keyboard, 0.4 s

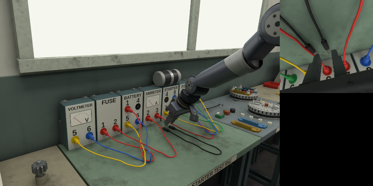R 139 370 843, -34 83 44, -78 1 -62, 24. Base. Camera 423, 1 28 96, 100 -3 0

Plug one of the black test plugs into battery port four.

> a9 f33 w10 q1
